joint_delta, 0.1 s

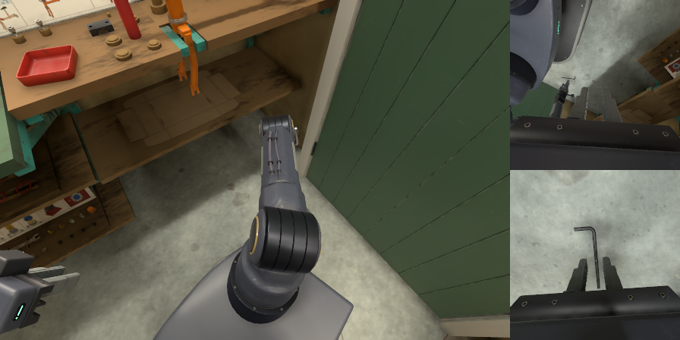R joints 54 86 -24 69 70 18 45, 263 -535 66, 10 3 -99, 27 -96 0, 24. L joints -28 -6 3 120 -4 62 -39, 298 78 695, 11 -32 -94, 95 32 0, 20. Torso joints 111. Base. Camera 15 -56 1112, 34 -43 -84, -78 -62 0

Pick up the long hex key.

R499533485462494506526494 B500500500
